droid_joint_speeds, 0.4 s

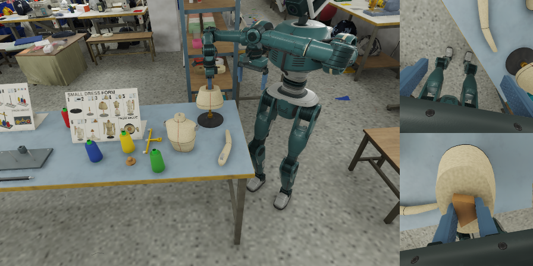R joints 55 82 -55 128 -94 93 89, 336 -339 245, 1 0 -100, -70 -71 0, 27. L joints 109 12 -87 89 -71 97 -101, 417 -12 402, 0 0 -100, 0 -100 0, 110. Torso joints 489. Base. Camera 1244 503 906, -53 -56 -63, -69 72 -5

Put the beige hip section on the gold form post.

[-0.06, 0.00, -0.04, -0.01, -0.07, -0.07, -0.01, 0.99, 0.00, 0.00, 0.00, 0.00, 0.00, 0.00, 0.00, 0.00, 0.000, 0.000, 0.000, 0.000]
